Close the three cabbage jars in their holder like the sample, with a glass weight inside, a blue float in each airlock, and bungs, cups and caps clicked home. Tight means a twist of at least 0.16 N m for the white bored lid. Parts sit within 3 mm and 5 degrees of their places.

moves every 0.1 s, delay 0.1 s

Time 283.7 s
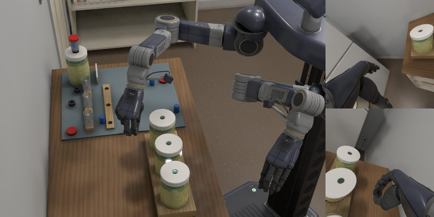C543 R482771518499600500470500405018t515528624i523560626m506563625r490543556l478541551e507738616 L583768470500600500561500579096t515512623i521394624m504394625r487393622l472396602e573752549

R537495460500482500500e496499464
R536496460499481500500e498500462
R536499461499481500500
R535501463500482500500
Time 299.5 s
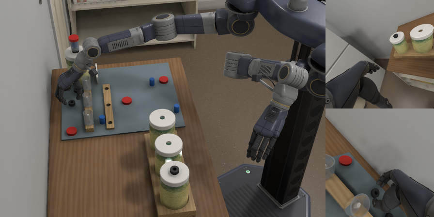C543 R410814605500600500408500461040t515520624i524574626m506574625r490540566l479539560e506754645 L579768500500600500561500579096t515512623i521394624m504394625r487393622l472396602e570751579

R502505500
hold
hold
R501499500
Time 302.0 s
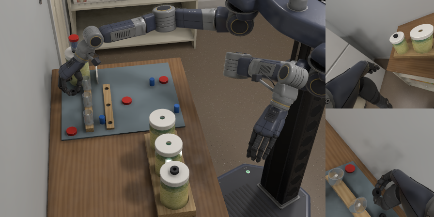C543 R415797601500600500411500455019t515527624i524562626m506561625r490540560l479540554e506748651 L579768500500600500561500579096t515512623i521394624m504394625r487393622l472396602e570751579

R532470470500487500500t503519494i498488495m500493496r500501497l500501498
R535474469500486499500t503520494m500493497l500501498e500491504
R536477467500485499500i498488496e500490502
R537479467500485500500r499501499l500501499e499492500
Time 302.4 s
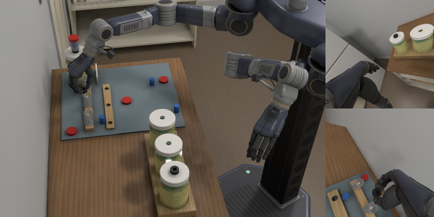C543 R429784588500600500422500438019t515527624i524561625m506560625r491541557l479541552e507744656 L579768500500600500561500579096t515512623i521394624m504394625r487393622l472396602e570751579

R537481466500485500500e498495496
R537483466500485499500e497497492
R538484465500485499500t503519494i497487495r500501499e497495491
R539486465499484500500e496497489
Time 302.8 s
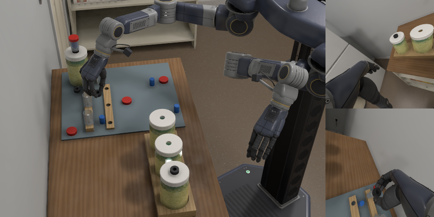C543 R445777573500600501438500422019t515527624i525561626m506561625r490542557l478542551e506741655 L579768500500600500561500579096t515512623i521394624m504394625r487393622l472396602e570751579

R539488465499484500500e496497488
R538489465500484499500
R538490464500484499500
R539490464500484500500
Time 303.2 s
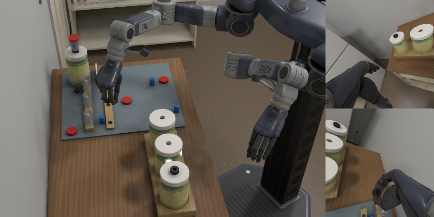C543 R461772558500600500459500409019t515527624i524561625m506560625r490543556l478542551e505739650 L579768500500600500561500579096t515512623i521394624m504394625r487393622l472396602e570752579

R539492465500485500500e496496479
R539493465500485500500e496496475
R540495464500484500500e497500473
R539496464500484500500e498501471
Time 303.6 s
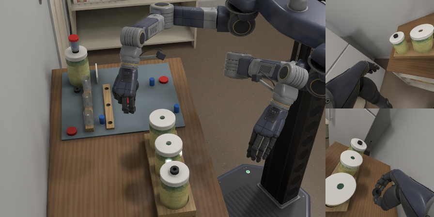C543 R478769542500600500481500402019t515527624i524561625m506560625r490543556l478542551e503738640 L579768500500600500561500579096t515512623i521394624m504394625r487393622l472396602e570751579

R539497464500484500500e499499469
R539499465500484500500e500499467
R538501466500485500500e502501466
R536503467499486500500e503502467
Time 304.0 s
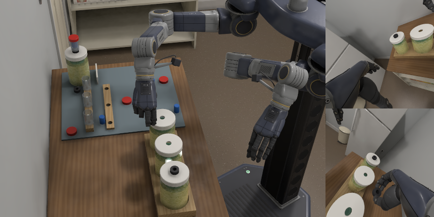C543 R495768526500600501506501400019t515527624i524561625m506560625r490543556l478542551e502737627 L579768500500600500561500579096t515512623i521394624m504394625r487393622l472396602e570752579

R532507472499487500500
R524510479500490500500
R515509488500494500500
R507508495m500495498
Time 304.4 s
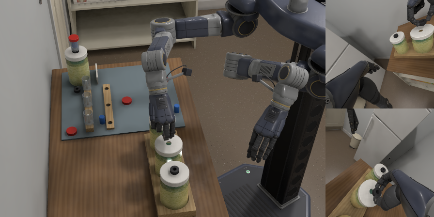C543 R507772515500600501523501403019t515527624i524561625m506560625r490543556l478542551e504739615 L579768499500600500561500579096t515512623i521394624m504394625r487393622l472396602e569752579

R503505499
R502502500
hold
hold
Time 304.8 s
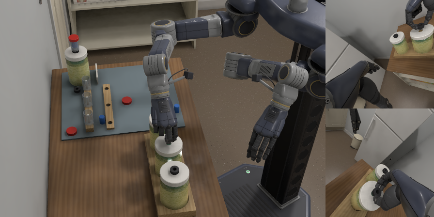C543 R508774514500600500524500403019t515527624i524561625m506561625r490543556l478542551e505741613 L579768499500600500561500579096t515512623i521394624m504394625r487393622l472396602e569752579

hold
hold
R501500500
hold
R501500501
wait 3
R500501499500499496500
R500504499499499493500
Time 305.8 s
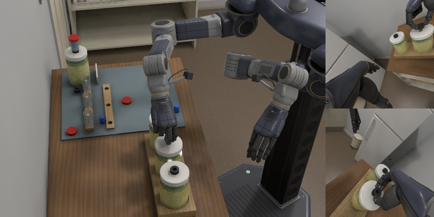C543 R507774514500600500524500403019t515527624i524561625m506561625r490543556l478542551e505741614 L579768500500600500561500579096t515512623i521394624m504394625r487393622l472396602e569752579

R500506499499500495500i497486495
R500505500
R501504501
R502504501
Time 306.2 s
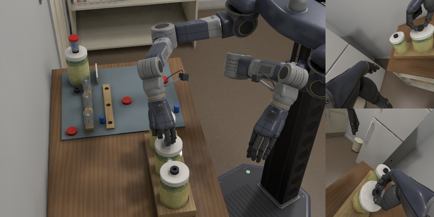C543 R507776514507600499524498403019t515527624i523561626m506561625r490543556l478542551e505744613 L579768499500600500561500579096t515512623i521394624m504394625r487393622l472396602e569752579

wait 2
R501500500
hold
Rt503518495m500496498
R501500500500503500500t503515496i499488496m500497499
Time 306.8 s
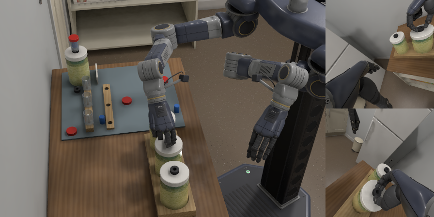C543 R507778514507600499524498403019t515527624i523561626m506561625r490543556l478542551e505745613 L579768499500600500561500579096t515512623i521394624m504394625r487393622l472396602e569752579

R501502500500508500500t502513497m500498500
R502502501501521503500t502512497i499489497
R502500500502533506500t502511498i498490497m500499500e496478510
R502500500502539505500i498491497
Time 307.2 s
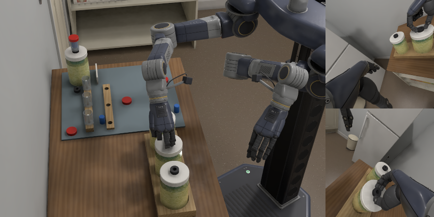C543 R507778514505600499509499400019t515527624i524561626m506561625r490543556l478542551e504744616 L579768499500600500561500579096t515512623i521394624m504394625r487393622l472396602e569752579

R502500500501542502500t502510497
R501500500500543501500i498492497
R501500500500543500500t505510498
R500500501500544500500t506510498i498493498e509485472
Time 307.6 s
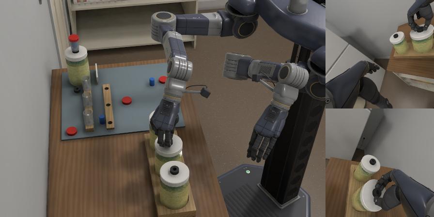C543 R507778514500600500450500414020t512526624i524560625m506562626r490543556l478542551e505733614 L579768500500600500561500579096t515512623i521394624m504394625r487393622l472396602e569752578

R499500501500544500500t505507499i499496499
R500500502500544500500m500496498r500500501e516491462
R501500502500543500500m500494498l500499501
R501500502500529500500t500506499
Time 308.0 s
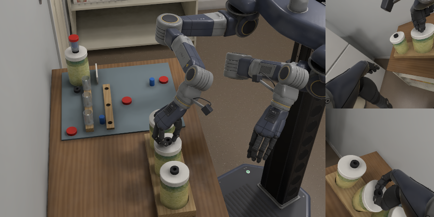C543 R507778514500600500407500463018t517528624i523557624m506564626r490543556l478542551e510728600 L579768499500600500561500579096t515512623i521394624m504394625r487393622l472396602e569752579

Rt499506499m499493498
R501499502t499507498m499493497r500501499l500500499
R501497503t500508498i500499500m499491497
hold
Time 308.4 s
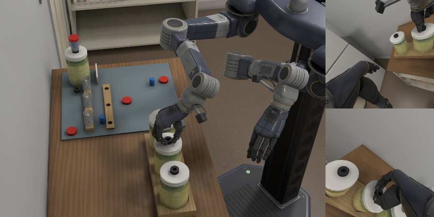C543 R507778514500600500401500488017t516529624i523556624m506564626r490543557l478541552e513728594 L579768499500600500561500579096t515512623i521394624m504394625r487393622l472396602e569752579

R501498501l501501500
R501498500500500500500
hold
hold
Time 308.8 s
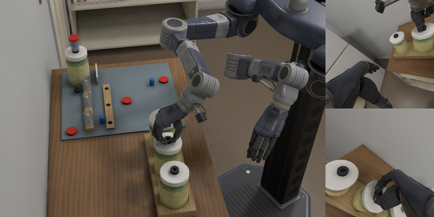C543 R507778514500600500401500487016t516529624i523556624m506564626r490543556l478542551e513728594 L579768499500600500561500579096t515512623i521394624m504394625r487393622l472396602e569752579

hold
R501497502t500504499m500495498
R501495502t500501500m500499500
R501496501t500499500i500501500m500501500
R502499501t500497500i500503500m500503500
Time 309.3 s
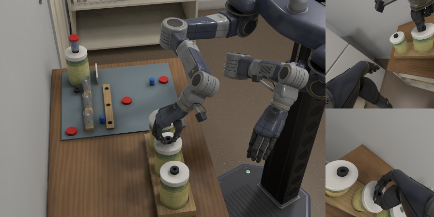C543 R507777514500600500401500487018t517528624i523556625m506565627r490543556l478542551e513727594 L579768499500600500561500579096t515512623i521394624m504394625r487393622l472396602e569752579

R502502501t500496500i500504500m500504500
R501504502t499495500i500509500m500506499r500499502l500499501
Rt499498500i500511500m500504499r500498503l501498503
Ri500510500m500502499r500498506l501498506
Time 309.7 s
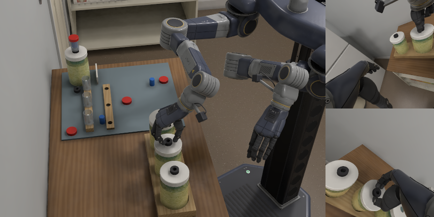C543 R507778514500600500401500487029t516524624i524565625m506570626r490543557l478541552e513728594 L579768499500600500561500579096t515512623i521394624m504394625r487393622l472396602e569752579

Ri500504500
Ri500500501m500499499
Rt499504501i500497501m500495500r500499504l500499503
R501500500t499505500i500496500
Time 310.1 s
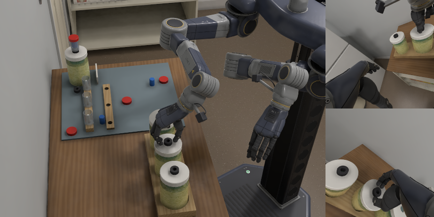C543 R507778514500600500401500487032t516524624i524571625m506570625r490541563l479540557e513728594 L579768499500600500561500579096t515512623i521394624m504394625r487393622l472396602e569752579

R501501501t500505500i500494500m500495500
Rt500501500i500494500m500495500
Ri500495500m500495500
Ri500494500m500500499
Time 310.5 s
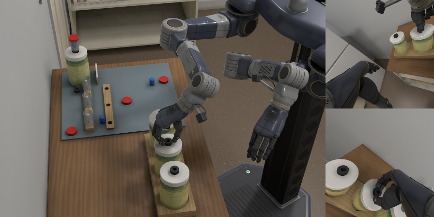C543 R507778514500600500401500487023t515527625i524564626m506564626r490540566l479539559e513728594 L579768499500600500561500579096t515512623i521394624m504394625r487393622l472396602e569752579

R501500500500499500500t500505499i500498499m500498499
R501500501500491500500t501511497i499497498m500496498r500500499l500501499
R501500501500483500500t501513496i499496498m500495498r500500497l501500497e493498513
R501499501500480500500t500512497l501500497
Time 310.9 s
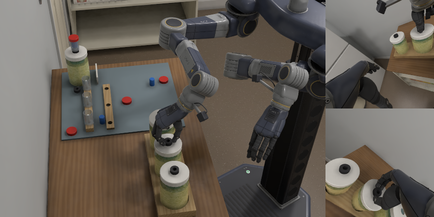C543 R507778514500600500402500478021t516528624i524563625m506563625r490540565l479539559e512728595 L579768499500600500561500579096t515512623i521394624m504394625r487393622l472396602e569752579

R501499501500481500500r500500497l501500497
R501499500500488500500i499494499r500500497l500500497
R501499500t498512497i499493498m500495499r500500497
Rt498513497i499492498r500500497l500500498
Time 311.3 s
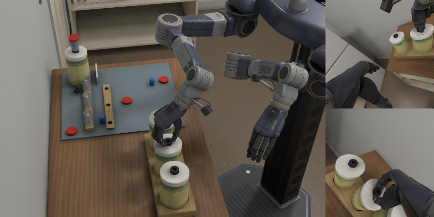C543 R507778514500600500409500458020t517528624i524564626m506563625r490540561l479539555e509728601 L579768500500600500561500579096t515512623i521394624m504394625r487393622l472396602e569752579

Rt498514496m500494498r500501497l500501498
hold
R501499500500496500500l500501499
R501499500500492500500r499501499l500501499
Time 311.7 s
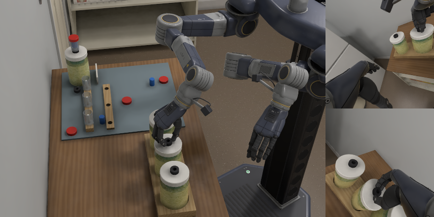C543 R507778514500600500410500457020t516528624i524564626m506562625r491541558l479540552e509728602 L579768499500600500561500579096t515512623i521394624m504394625r487393622l472396602e569752579

R501499500499494500500
hold
Rm500495498r500501499l500501499
hold
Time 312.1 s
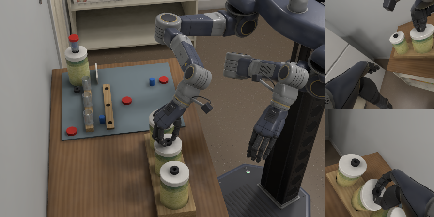C543 R507778514500600500413500451020t516528624i524564626m506562625r490542557l478541551e508729604 L579768500500600500561500579096t515512623i521394624m504394625r487393622l472396602e569752579

Rt498511497i499494498m500496498
Rt499504499i500498499m500499499
Rt500499500i500501500m500501500r500499501l500499501
Rt500498500i500502500m500502500
Rt500497500i500503500m500503500
Rt500496500i500504500m500504500
Rt500494500i500507500m500508500r500500502l500500502
R501500501t499497500r500499506l501499503
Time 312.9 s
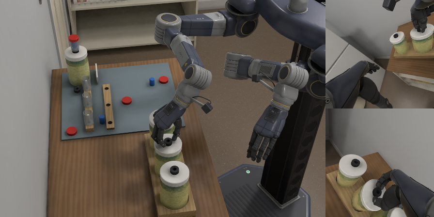C543 R507778514500600500413500451029t516523624i524568625m506567625r490541557l478541552e508729604 L579768499500600500561500579096t515512623i521394624m504394625r487393622l472396602e569752579

hold
Rl501498503
Rr500500502l501498503
R501498500r500500502
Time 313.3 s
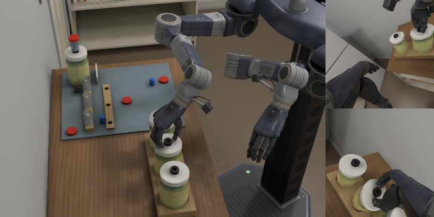C543 R507778514500600500413500451037t515521624i524573625m506572625r490540563l479539556e508729604 L579768499500600500561500579096t515512623i521394624m504394625r487393622l472396602e569752579

R501496500r500500502l500500502
R501487501r500500502
R501479501e502488499
R501477500l500501501e503486498
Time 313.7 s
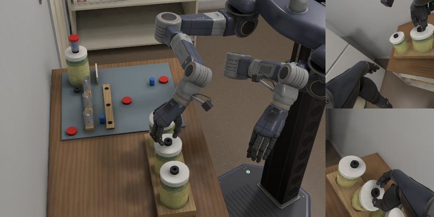C543 R507775514500600500413500451037t515521624i524573625m506572625r490540566l479538558e508728604 L579768499500600500561500579096t515512623i521394624m504394625r487393622l472396602e569752579

R502479500
R502487501
hold
hold
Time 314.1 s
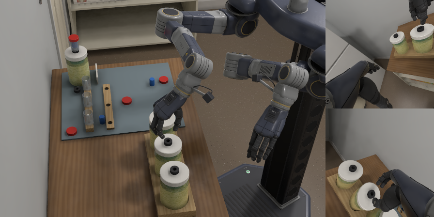C543 R507768514500600500413500451037t515521624i524573625m506572625r490540566l478539559e509723604 L579768499500600500561500579096t515512623i521394624m504394625r487393622l472396602e569752579

hold
B499498504
B496494515
B492488530
B488483545
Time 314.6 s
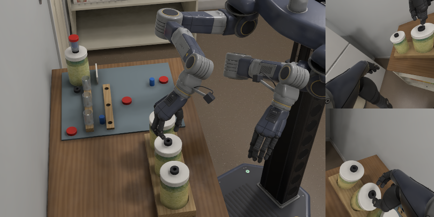C543 R508768513500600500414500449037t515521624i524573625m506572625r490540566l478539559e509723603 L581769499500600500560499580096t515512623i521394624m504394625r487393622l472396602e570752579

R501498503500500500500 B485478556
B483474564
B482473569
B483473569
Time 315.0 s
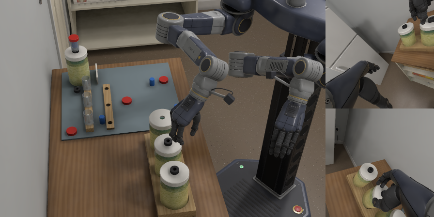C543 R524768507500600500423500436037t515521624i524573625m506572625r490540566l478539559e509723596 L598768506500600500546500589096t515512623i521394624m504394625r487393622l472396602e573752582

B484475565
B486478557
R501500500 B488483545
B492488531
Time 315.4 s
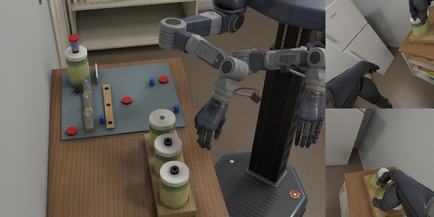C543 R543768503500600500437500422037t515521624i524573625m506572625r490540566l478539559e512723586 L615768516500600500528500596096t515512623i521394624m504394625r487393622l472396602e577752586

B496494515
hold
hold
hold
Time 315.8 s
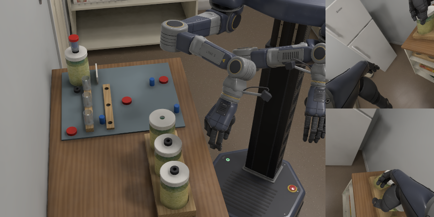C543 R549768502500600500442500418037t515521624i524573625m506572625r490540566l479539559e513723584 L620768519500600500522500598096t515512623i521394624m504394625r487393622l472396602e578752587

hold
hold
hold
hold
